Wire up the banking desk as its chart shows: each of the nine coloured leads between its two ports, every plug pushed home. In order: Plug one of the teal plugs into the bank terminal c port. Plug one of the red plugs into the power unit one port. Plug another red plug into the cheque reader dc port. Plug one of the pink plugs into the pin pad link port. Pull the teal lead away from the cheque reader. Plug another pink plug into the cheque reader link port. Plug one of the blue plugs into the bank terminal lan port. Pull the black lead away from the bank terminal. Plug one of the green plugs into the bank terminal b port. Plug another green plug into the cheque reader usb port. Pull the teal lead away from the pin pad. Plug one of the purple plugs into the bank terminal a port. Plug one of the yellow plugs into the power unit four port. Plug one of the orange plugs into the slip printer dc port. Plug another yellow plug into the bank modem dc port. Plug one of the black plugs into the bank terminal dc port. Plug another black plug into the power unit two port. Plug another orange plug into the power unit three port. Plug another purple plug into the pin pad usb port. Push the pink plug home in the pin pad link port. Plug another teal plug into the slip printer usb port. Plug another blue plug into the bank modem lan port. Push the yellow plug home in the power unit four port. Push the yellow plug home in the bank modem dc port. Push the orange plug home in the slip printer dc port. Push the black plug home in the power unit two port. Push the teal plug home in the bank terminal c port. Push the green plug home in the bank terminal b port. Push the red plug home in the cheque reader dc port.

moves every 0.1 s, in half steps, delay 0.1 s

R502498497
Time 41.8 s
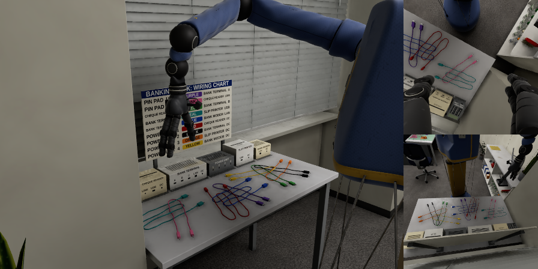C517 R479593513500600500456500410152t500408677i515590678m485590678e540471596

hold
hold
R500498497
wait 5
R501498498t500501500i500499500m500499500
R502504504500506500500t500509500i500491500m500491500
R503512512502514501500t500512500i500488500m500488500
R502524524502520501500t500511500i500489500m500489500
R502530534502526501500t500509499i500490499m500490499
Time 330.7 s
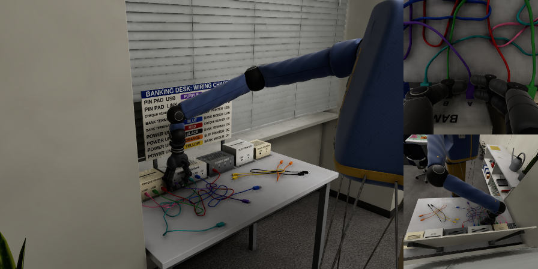C517 R467678601497600502421499439007t500482659i515508659m485516660e564551635

hold
hold
hold
hold
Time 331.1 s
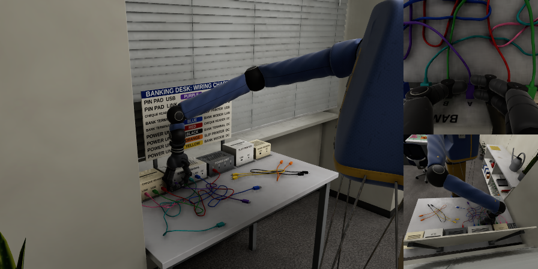C517 R467678601497600502421499439007t500482659i515508659m485516660e564551635

hold
hold
hold
hold
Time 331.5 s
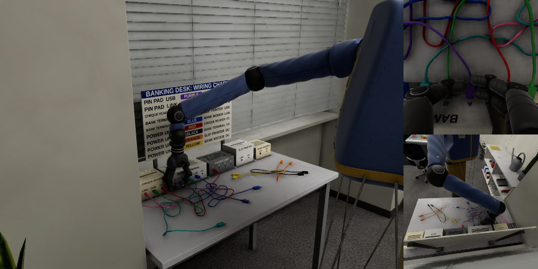C517 R467678601497600502421499439007t500482659i515508659m485516660e563551635

hold
hold
hold
hold
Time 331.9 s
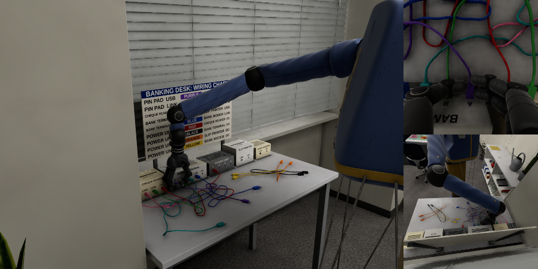C517 R467678601497600502421499439007t500482659i515508659m485516660e564551635

hold
hold
hold
hold
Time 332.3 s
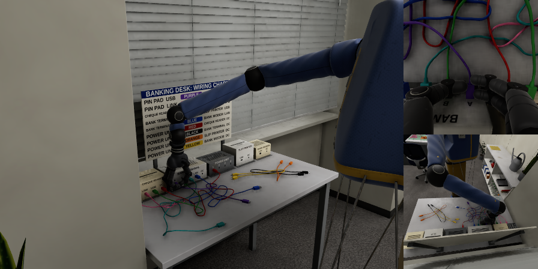C517 R467678601497600502421499439007t500482659i515508659m485516660e564551635

hold
hold
hold
hold
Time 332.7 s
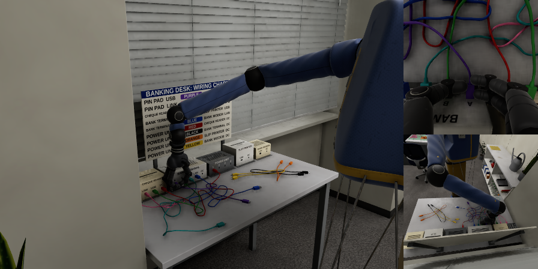C517 R467678601497600502421499439007t500482659i515508659m485516660e564551635

hold
hold
hold
hold
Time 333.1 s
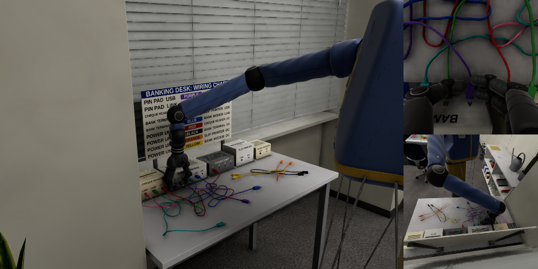C517 R467678601497600502421499439007t500482659i515508659m485516660e564551635

hold
hold
hold
hold
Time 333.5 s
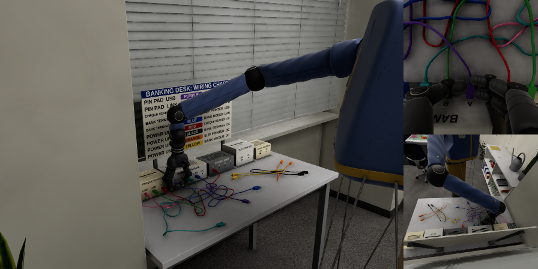C517 R467678601497600502421499439007t500482659i515508659m485516660e564551635

hold
hold
hold
hold
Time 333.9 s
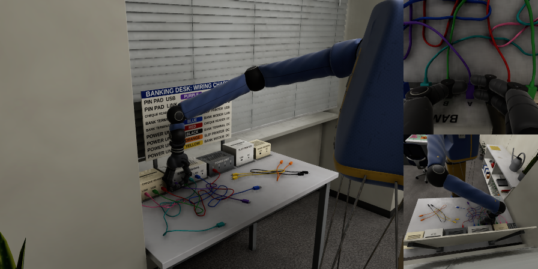C517 R467678601497600502421499439007t500482659i515508659m485516660e563551635

hold
hold
hold
hold
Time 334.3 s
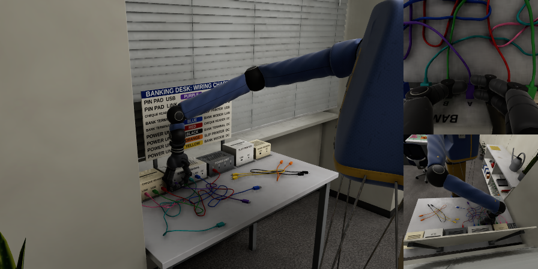C517 R467678601497600502421499439007t500482659i515508659m485516660e564551635

hold
hold
hold
hold
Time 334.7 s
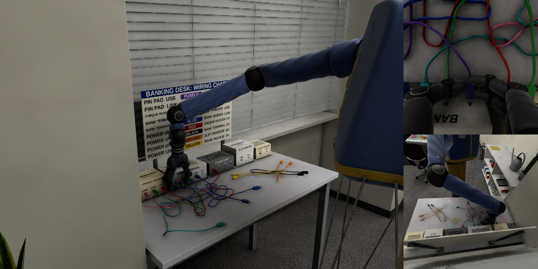C517 R467678601497600502421499439007t500482659i515508659m485516660e564551635

hold
hold
hold
hold
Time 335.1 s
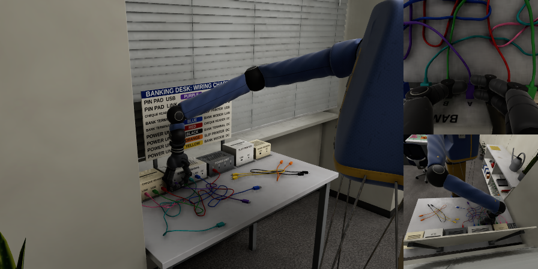C517 R467678601497600502421499439007t500482659i515508659m485516660e563551635

hold
hold
hold
hold
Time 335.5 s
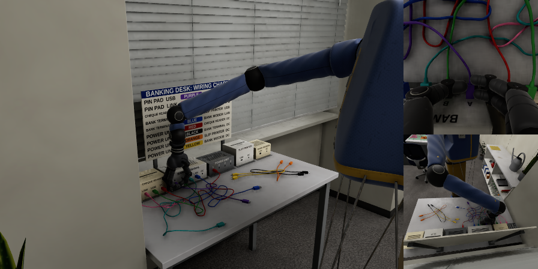C517 R467678601497600502421499439007t500482659i515508659m485516660e564551635

hold
hold
hold
hold
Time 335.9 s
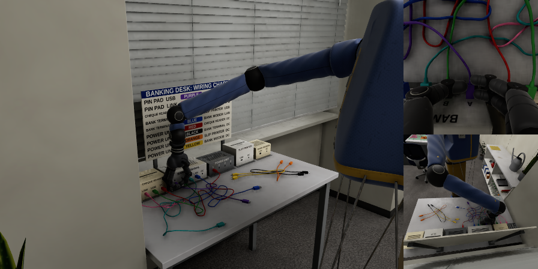C517 R467678601497600502421499439007t500482659i515508659m485516660e564551635

hold
hold
hold
hold
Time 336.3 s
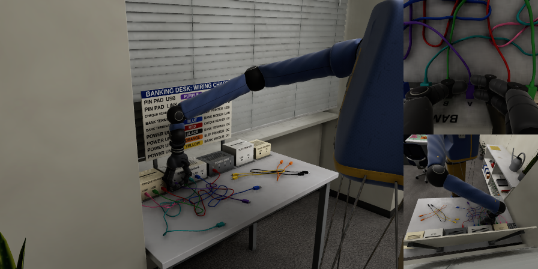C517 R467678601497600502421499439007t500482659i515508659m485516660e563551635

hold
hold
hold
hold
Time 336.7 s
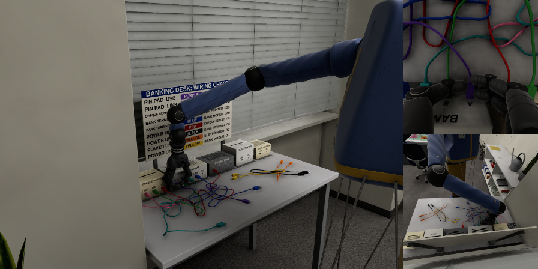C517 R467678601497600502421499439007t500482659i515508659m485516660e564551635

hold
hold
hold
hold
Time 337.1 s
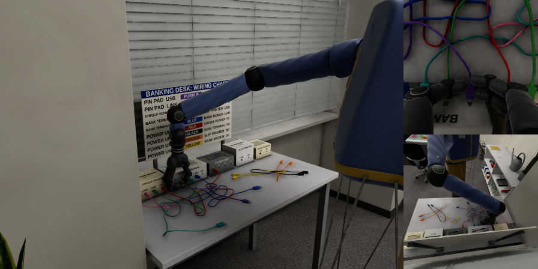C517 R467678601497600502421499439007t500482659i515508659m485516660e564551635

hold
hold
hold
hold
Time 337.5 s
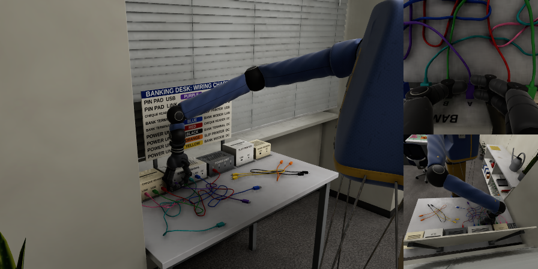C517 R467678601497600502421499439007t500482659i515508659m485516660e564551635

hold
hold
hold
hold
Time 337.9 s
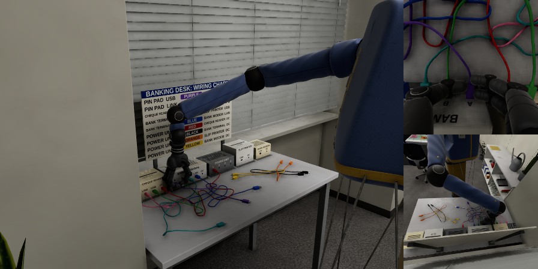C517 R467678601497600502421499439007t500482659i515508659m485516660e564551635

hold
hold
hold
hold
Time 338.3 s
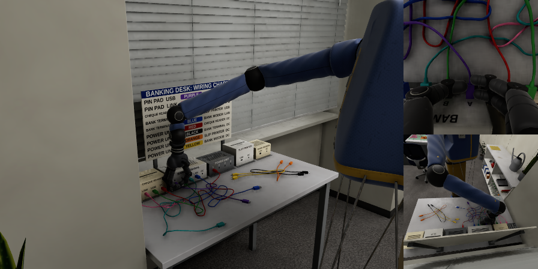C517 R467678601497600502421499439007t500482659i515508659m485516660e564551635

hold
hold
hold
hold
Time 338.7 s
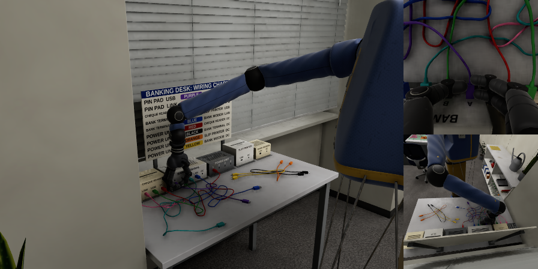C517 R467678601497600502421499439007t500482659i515508659m485516660e563551635

hold
hold
hold
hold
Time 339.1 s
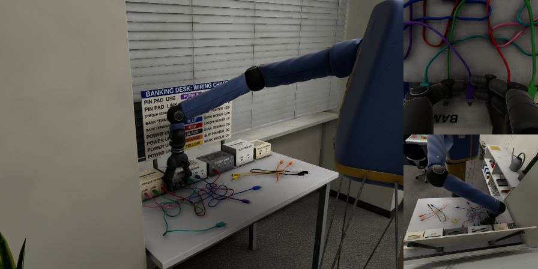C517 R467678601497600502421499439007t500482659i515508659m485516660e564551635

hold
hold
hold
hold
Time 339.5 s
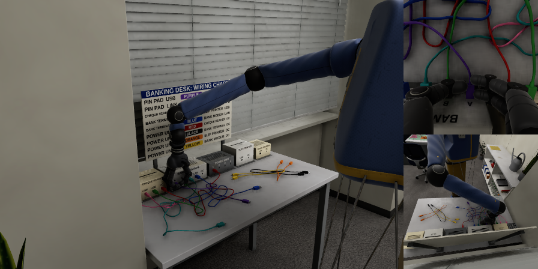C517 R467678601497600502421499439007t500482659i515508659m485516660e564551635

hold
hold
hold
hold
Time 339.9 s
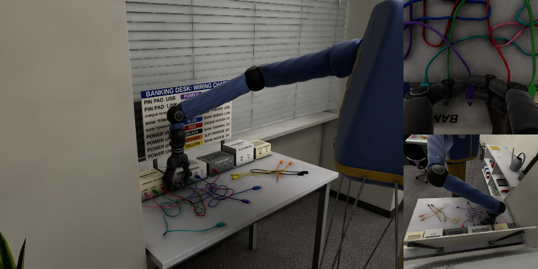C517 R467678601497600502421499439007t500482659i515508659m485516660e563551635

hold
hold
hold
hold
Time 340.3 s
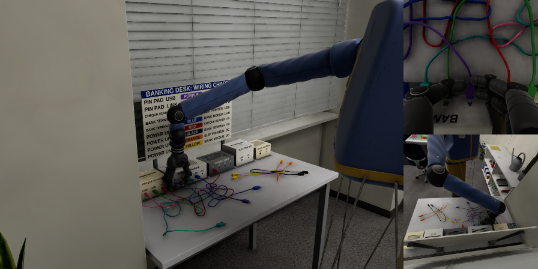C517 R467678601497600502421499439007t500482659i515508659m485516660e564551635

hold
hold
hold
hold
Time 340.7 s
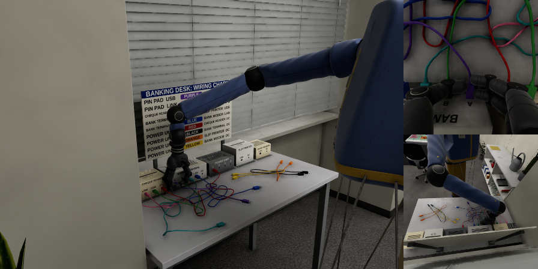C517 R467678601497600502421499439007t500482659i515508659m485516660e564551635

hold
hold
hold
hold
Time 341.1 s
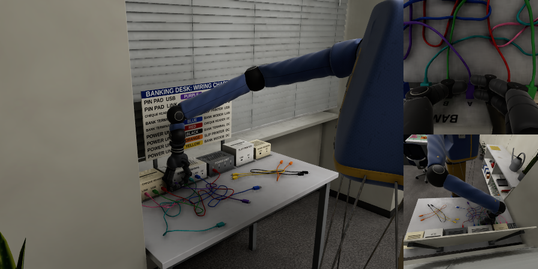C517 R467678601497600502421499439007t500482659i515508659m485516660e563551635

hold
hold
hold
hold
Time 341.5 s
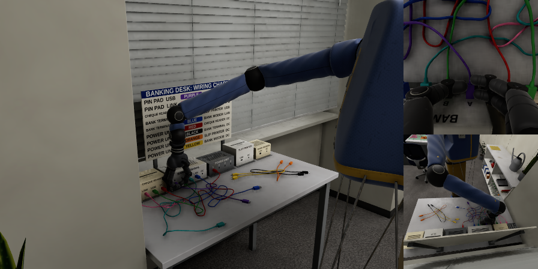C517 R467678601497600502421499439007t500482659i515508659m485516660e564551635

hold
hold
hold
hold
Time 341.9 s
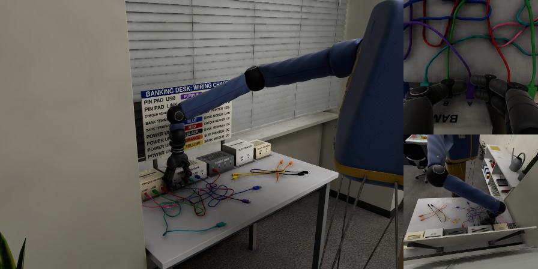C517 R467678601497600502421499439007t500482659i515508659m485516660e563551635

hold
hold
hold
hold
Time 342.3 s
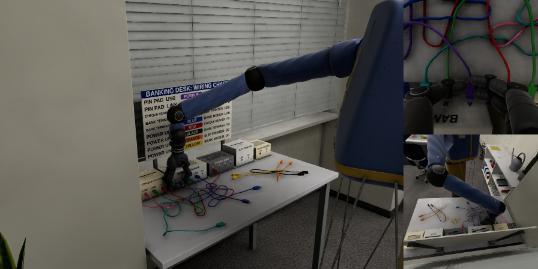C517 R467678601497600502421499439007t500482659i515508659m485516660e564551635

hold
hold
hold
hold
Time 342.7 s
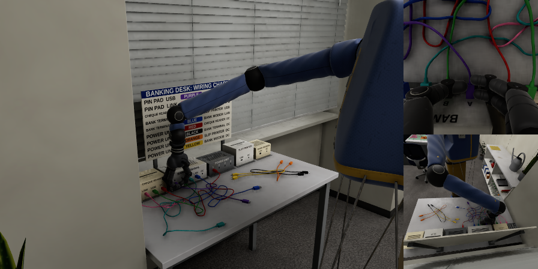C517 R467678601497600502421499439007t500482659i515508659m485516660e564551635

hold
hold
hold
hold
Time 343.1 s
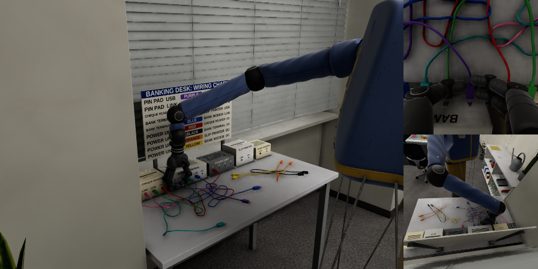C517 R467678601497600502421499439007t500482659i515508659m485516660e564551635

hold
hold
hold
hold
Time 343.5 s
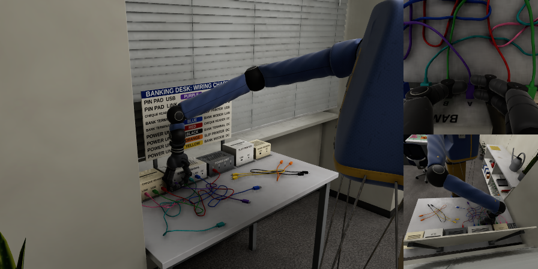C517 R467678601497600502421499439007t500482659i515508659m485516660e564551635

hold
hold
hold
hold
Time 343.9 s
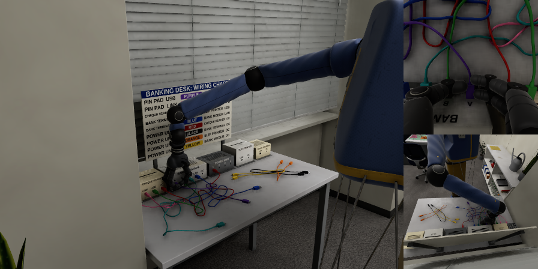C517 R467678601497600502421499439007t500482659i515508659m485516660e564551635

hold
hold
hold
hold
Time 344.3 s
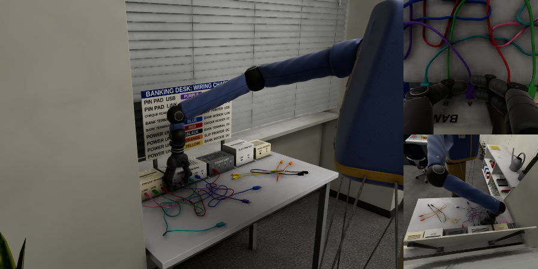C517 R467678601497600502421499439007t500482659i515508659m485516660e564551635

hold
hold
hold
hold
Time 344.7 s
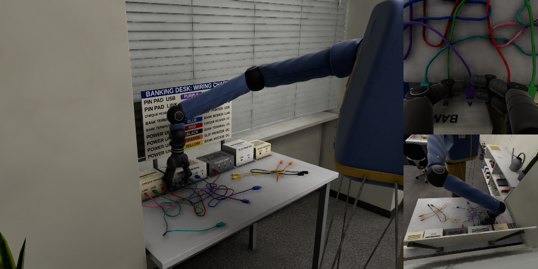C517 R467678601497600502421499439007t500482659i515508659m485516660e564551635

hold
hold
hold
hold
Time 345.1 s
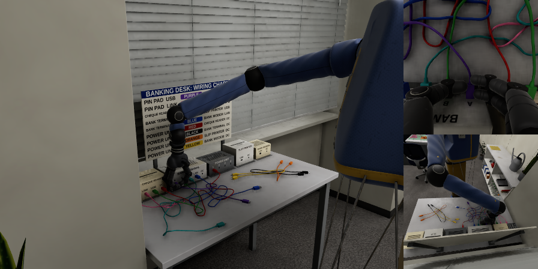C517 R467678601497600502421499439007t500482659i515508659m485516660e563551635

hold
hold
hold
hold
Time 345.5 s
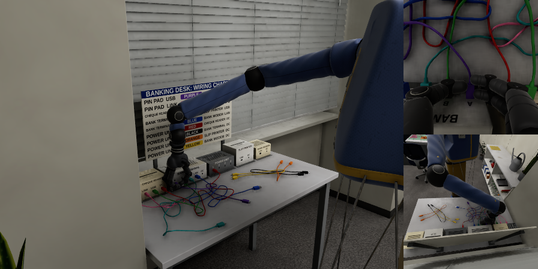C517 R467678601497600502421499439007t500482659i515508659m485516660e564551635

hold
hold
hold
hold
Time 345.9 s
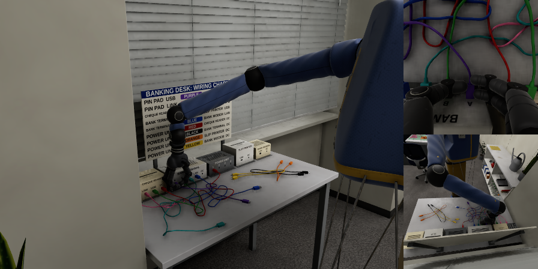C517 R467678601497600502421499439007t500482659i515508659m485516660e564551635

hold
hold
hold
hold
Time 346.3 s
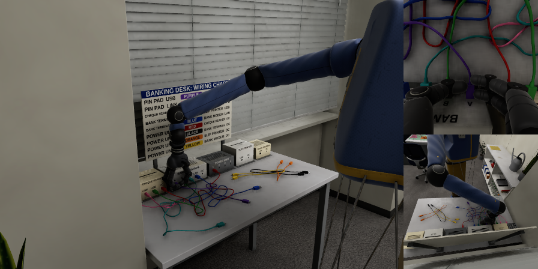C517 R467678601497600502421499439007t500482659i515508659m485516660e563551635

hold
hold
hold
hold
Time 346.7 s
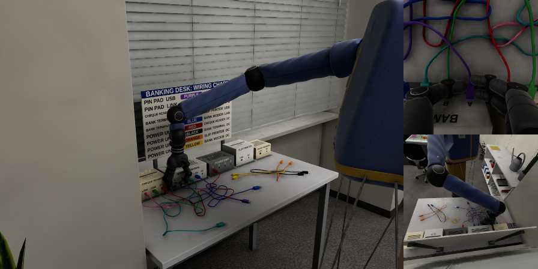C517 R467678601497600502421499439007t500482659i515508659m485516660e564551635

hold
hold
hold
hold
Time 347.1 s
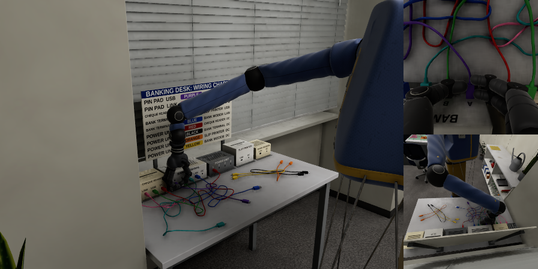C517 R467678601497600502421499439007t500482659i515508659m485516660e563551635

hold
hold
hold
hold
